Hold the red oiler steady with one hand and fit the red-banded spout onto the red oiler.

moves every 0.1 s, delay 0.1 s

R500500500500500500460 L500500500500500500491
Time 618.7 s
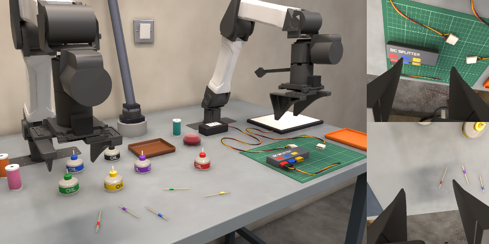C518 R449565382499600502584500555075 L574565462499600500584500555075

R502502500499502500460 L497499499500505499500
R505505500497505499460 L491499498501512498500
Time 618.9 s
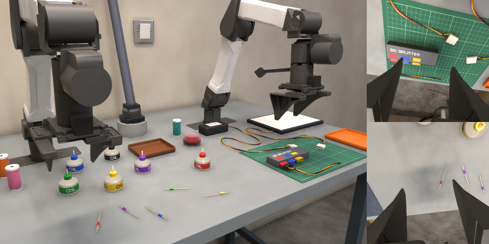C518 R450565382499600502584500554052 L574564462500600500585500553066

R509511499493510499474 L485497496501521497500
R515515500490514498500 L478495494502529496500
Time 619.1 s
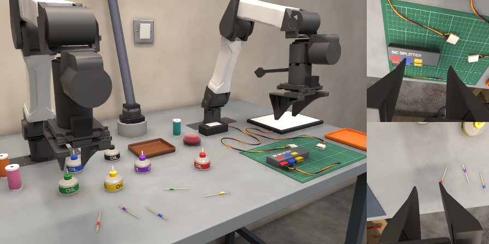C518 R450566382500600500586500552035 L572565462500600501588499548066

R520520500487518497500 L474493493502535495500
R523524500486521495500 L472493492502538494500
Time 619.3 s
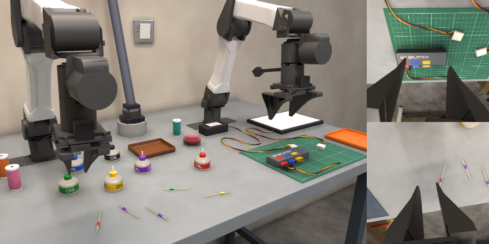C518 R453569382500600494590502544026 L569564461503600502595497531066

R521527500486520495500 L470494493503540493500
R518527500488517495500 L470494492503540493500
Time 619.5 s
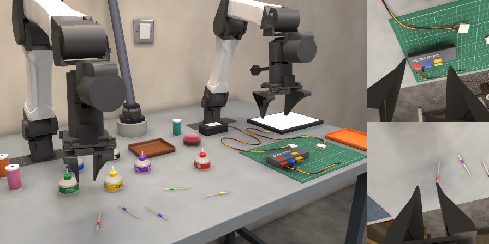C518 R458575382502599484596502529026 L563563459508600502600492503066

R513524500491513496500 L469494492503540493500
R508519499494509496500 L470494492503540493500
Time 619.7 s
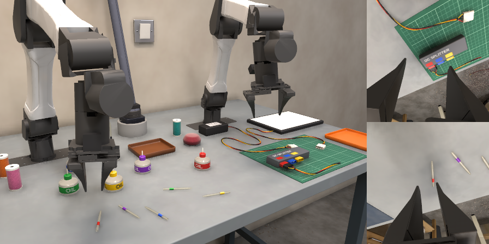C518 R461579382503597478598502521026 L557562457512599501597488479066

R505512500496506498500 L470495492503540493500
L470496492504540493500
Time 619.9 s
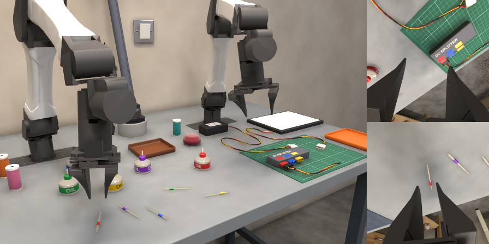C518 R461582381504597476598500517026 L554561456515599500591486461066

L470498492504540493500
L469499492504540492500
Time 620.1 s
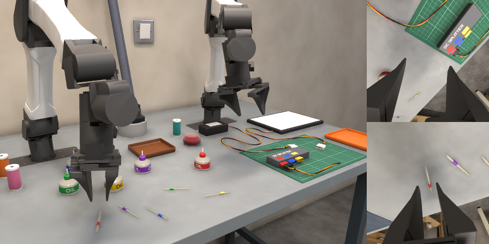C518 R462583382504597475599500516026 L547561454519598497575483436066

L468500492504540492500
L467501492504540491500
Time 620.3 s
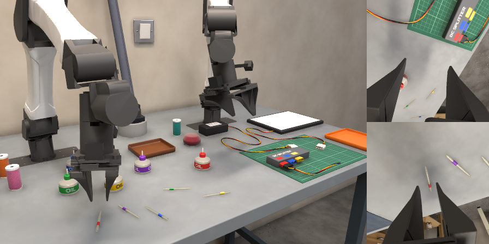C518 R462583382504597475599500516026 L542561453523597495557482420066

L467503492504539491500
L467505491504539490500
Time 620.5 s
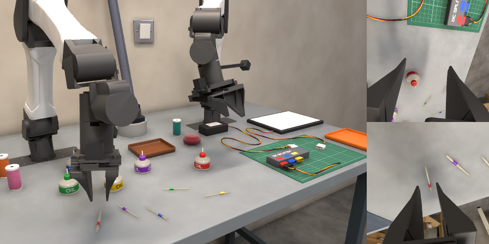C518 R462583382504597475599500516026 L538561451525596492541482411066

L467508491504539490500
L467510491505540489500
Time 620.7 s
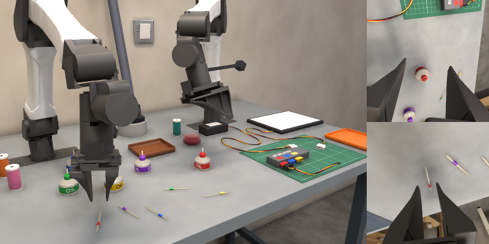C518 R462583382504597475599500516026 L531563449529595487512483402066

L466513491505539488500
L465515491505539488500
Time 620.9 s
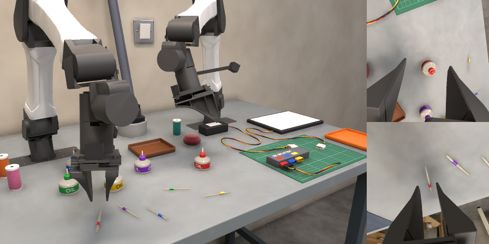C518 R462583382504597475599500516026 L525565448531593483488486402066

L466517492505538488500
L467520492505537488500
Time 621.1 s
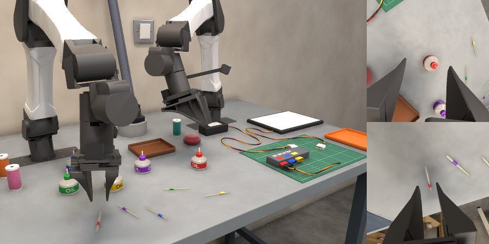C518 R462583382504597475599500516026 L519567446533592477465489407066

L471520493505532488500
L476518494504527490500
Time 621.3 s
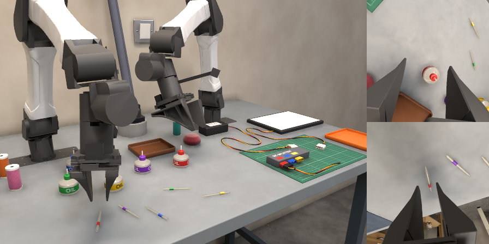C518 R462583382504597475599500516026 L515569445533590474451493413066

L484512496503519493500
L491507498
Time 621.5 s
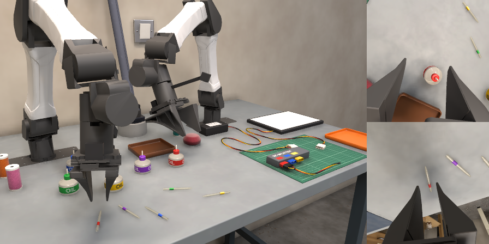C518 R462583382504597475599500516026 L511572444534589470438498422066

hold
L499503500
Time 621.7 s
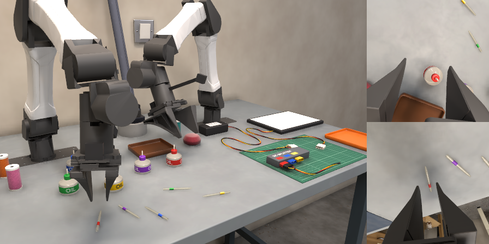C518 R462583382504597475599500516026 L510573443534589469434499425066

hold
L496501501501501499500
L490500503504501499500
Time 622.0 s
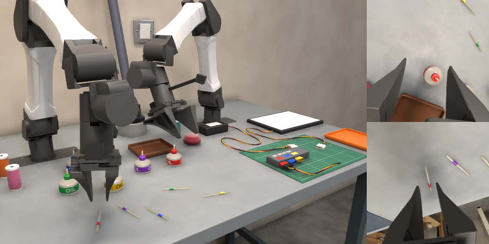C518 R462583382504597475599500516026 L510573443534589469434499425066

L480498505506501499500
L469498506507501499500
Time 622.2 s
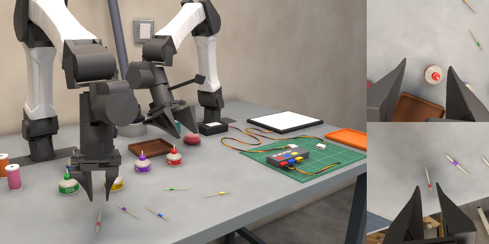C518 R462583382504597475599500516026 L508573444535589472433502426066

L465500506506501500500
L469503505
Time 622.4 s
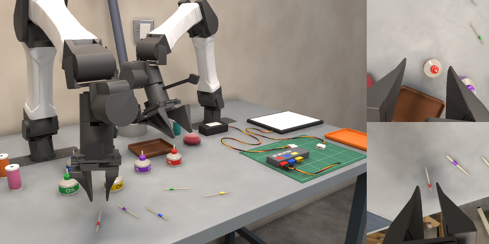C518 R462583382504597475599500516026 L504572445535590474433504426066

L479504504503500500500
hold
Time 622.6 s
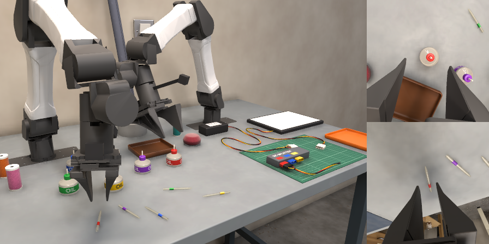C518 R462583382504597475599500516026 L498573446535591477433507426066

hold
hold
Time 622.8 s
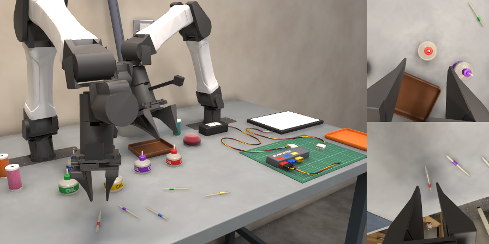C518 R462583382504597475599500516026 L496573446535591477433508426066

R500503499497501499495 L500507499500500501494
R500508498494502498500 L503515497
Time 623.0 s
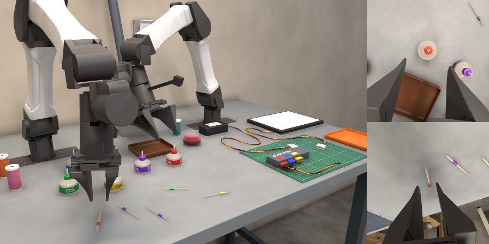C518 R462583382504597475599500516024 L496573446535591477433507426064

R501513499494503498500 L507526495501500501500
R502515499494503499500 L512533493501499501500
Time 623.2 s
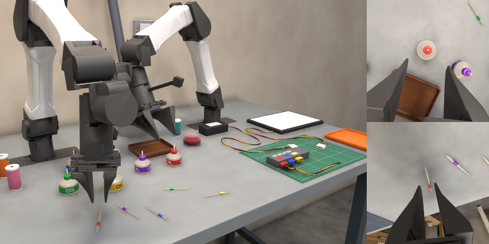C518 R462584381504596472599500515021 L497576445534591477433506426060

R501514499 L513532492
R500511499 L511528494
